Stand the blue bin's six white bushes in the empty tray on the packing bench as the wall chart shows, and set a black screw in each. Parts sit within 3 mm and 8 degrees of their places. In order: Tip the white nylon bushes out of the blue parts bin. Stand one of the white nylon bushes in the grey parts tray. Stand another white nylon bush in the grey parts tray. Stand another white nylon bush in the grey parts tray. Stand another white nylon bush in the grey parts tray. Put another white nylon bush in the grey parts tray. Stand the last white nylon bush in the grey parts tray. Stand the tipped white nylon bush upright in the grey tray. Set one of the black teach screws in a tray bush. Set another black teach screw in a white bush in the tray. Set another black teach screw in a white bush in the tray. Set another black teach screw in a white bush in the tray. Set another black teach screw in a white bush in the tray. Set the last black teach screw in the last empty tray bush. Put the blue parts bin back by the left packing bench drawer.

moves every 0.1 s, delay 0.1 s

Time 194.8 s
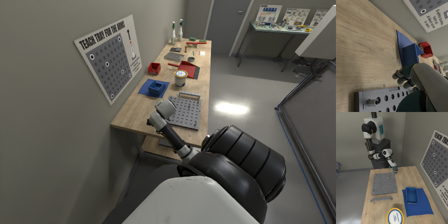C551 R493641361525594523442496581096t515489623i520605624m503603625r487602623l471597606e538633276 E457550

hold
Rl500504498
hold
R499499500t500503501i500495501m500495500r500495500l499496502
R498498508501497499500t500511501i500484501m500487500r500487500l500490505
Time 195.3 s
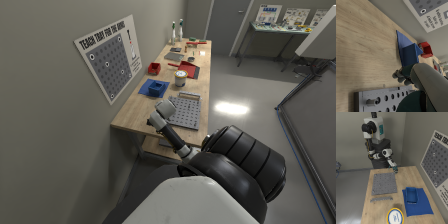C551 R493641361525594523442496581096t515489623i521605624m504605625r488606621l472602603e538633276 E457550

R497497518501493497500i500484501m500487500r500487500l500490505
R497496530502489495500t500512500i500488500m500487500r500487500l500488503
R496496538503486495500t500511500i500488500m500488500r500487500l500489502
R496496546504484495500t500512500i500488500m500488500r500487500l500487501
R495495552504482494500t500513500i500488500m500488500r500488500l500489500
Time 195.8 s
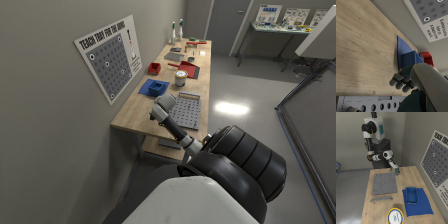C551 R492640373527591530430498571064t515505624i521583625m504586625r488586621l472584610e542630286 E457550

R495493558505481494500t500511500i500494500m500488500r500488500l500496500
R494493562507480494500t500510500i500495500m500495500r500495500l500497500
R495493563508481495500t500503500i500496500m500496500r500495500l500498500
R495493562508482496500t500503500m500498500
R496493558507484497500t501500500i501500500m500500501
